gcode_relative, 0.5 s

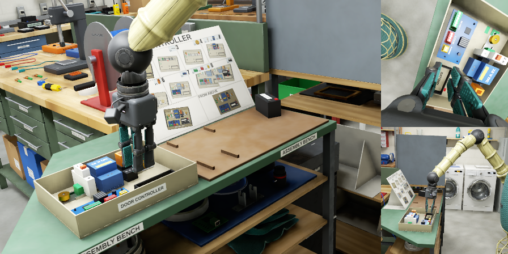R 743 102 99, 9 2 -100, 99 4 9, 25. Camera -14 570 487, 72 -59 -35, -66 -75 -10

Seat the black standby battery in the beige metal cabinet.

G91 G1 X34.0 Y-135.8 Z8.3 A-2.9 B-15.5 C14.6 S32.8
